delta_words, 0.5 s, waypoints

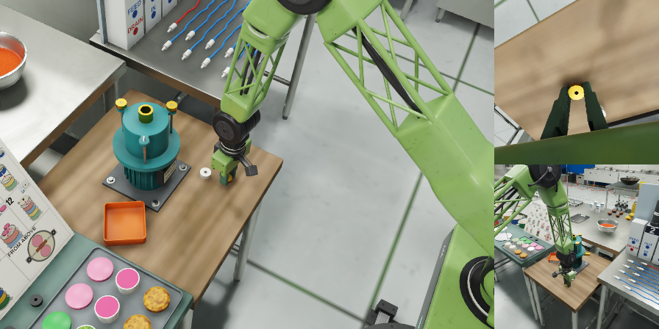R 95 1188 876, 1 100 0, -59 0 -81, 23. Base. Camera 1190, 10 78 62, 99 -12 0

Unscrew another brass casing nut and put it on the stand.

R up 4 cw 2 open 10 B500500500
